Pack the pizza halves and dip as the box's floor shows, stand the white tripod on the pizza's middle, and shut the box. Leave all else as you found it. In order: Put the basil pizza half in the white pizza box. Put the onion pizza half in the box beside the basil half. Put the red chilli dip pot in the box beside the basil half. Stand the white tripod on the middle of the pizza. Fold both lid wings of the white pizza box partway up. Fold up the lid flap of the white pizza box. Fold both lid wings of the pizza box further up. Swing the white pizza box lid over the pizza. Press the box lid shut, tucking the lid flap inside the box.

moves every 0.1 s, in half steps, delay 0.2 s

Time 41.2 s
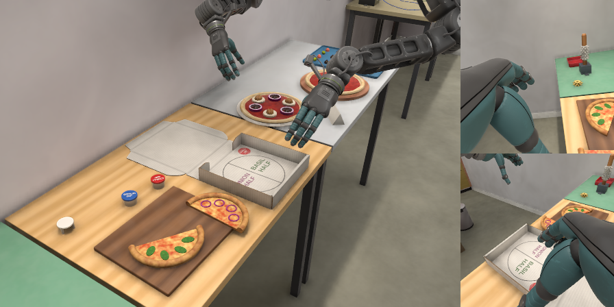C534 R505634581557581487480498402096t515488623i521606624m504606625r487607622e517601694 L533636472454587482537538585096t515520618i521386620m504386621r487385617e648588533

L490586517444582464500
L507584515446580465500
L522580514449578468500
L536572509454574469500
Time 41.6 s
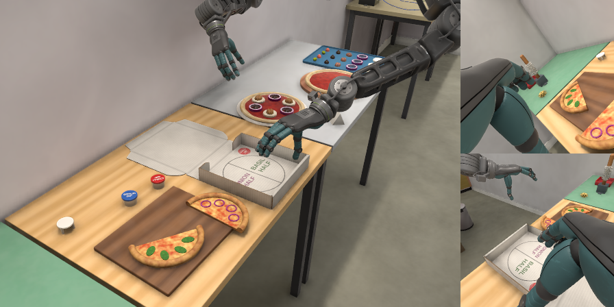C534 R505634581557581487480498402096t515488623i521606624m504606625r487607622e517601694 L529653475463588470583546532096t515520618i521386620m504386621r487385617e643584527

L545564506458570472500e482472470
L554556500463564476500e484472471
L558546495468558479500e486474475
L556538494473552480500e488478479
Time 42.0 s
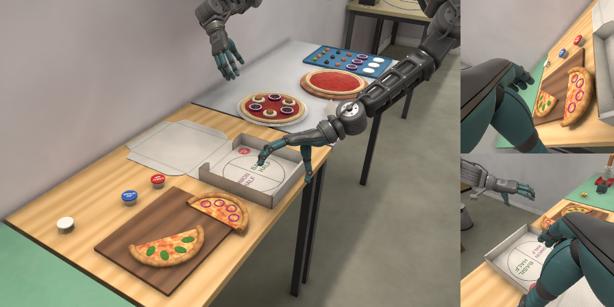C534 R505634581557581487480498402096t515488623i521606624m504606625r487607622e517601694 L536667477463584461592529474096t515520618i521386620m504386621r487385617e639580521

L553530492479546482500e489482482
L548524493483538485500e491484486
L539516494488528489500e493488490
L528510496493520492500e495490494
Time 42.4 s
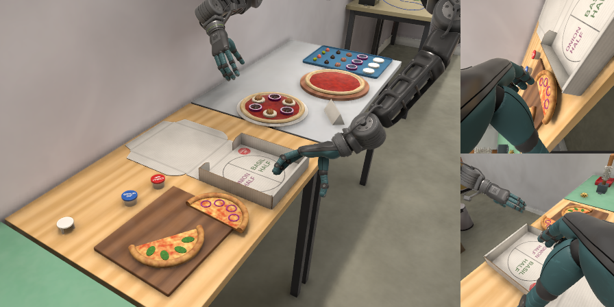C534 R505634581557581487480498402096t515488623i521606624m504606625r487607622e517601694 L546674475460582459581511443096t515520618i521386620m504386621r487385617e638577518

L517506497496512495500e496494495
hold
hold
hold
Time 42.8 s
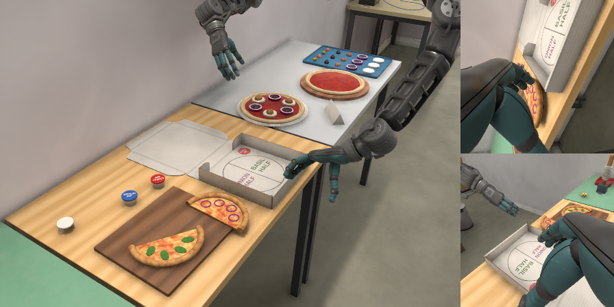C534 R505634581557581487480498402096t515488623i521606624m504606625r487607622e516601694 L552676474458581460571503430096t515520618i521386620m504386621r487385617e637575517

hold
B506500495
B518500487
B532500477
B544501468
